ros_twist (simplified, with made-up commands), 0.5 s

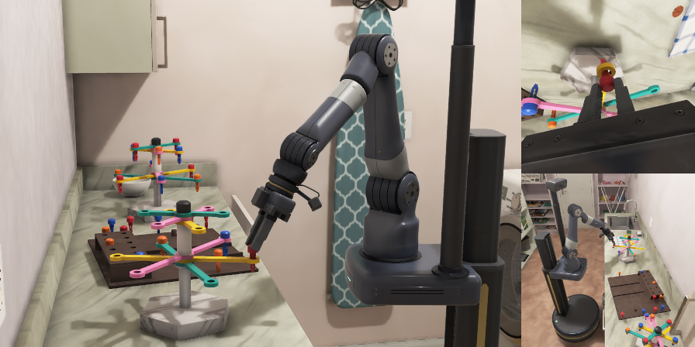R 416 316 184, 44 19 -88, -36 93 2, 21. Base. Camera 400 1821 633, 0 -98 -19, -100 0 0

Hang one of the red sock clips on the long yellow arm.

twist: {linear: {x: -0.001, y: 0.003, z: -0.029}, angular: {x: 0.00, y: 0.00, z: 0.00}}
gripper: {position: 0.000}
cmd_vel: {linear: {x: 0.000, y: 0.000}, angular: {z: 0.000}}
